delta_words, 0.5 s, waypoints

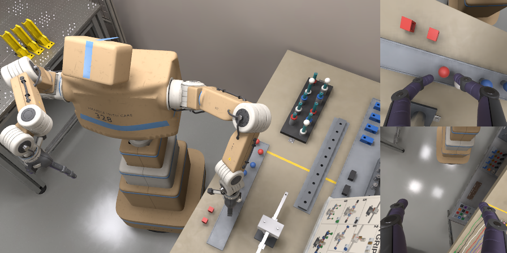R -547 1108 473, 0 100 0, 99 0 -14, 126, tips 0 -74 146, 0 74 147. L 37 1457 463, 0 100 0, 13 0 99, 36, tips 0 26 146, 0 -26 146. Base. Camera 2365, -7 87 49, 100 8 0

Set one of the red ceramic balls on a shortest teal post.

R right 0 tipaway 0i500500500 L left 2 down 24 away 2 close 10t500495500i500504500 B500500500
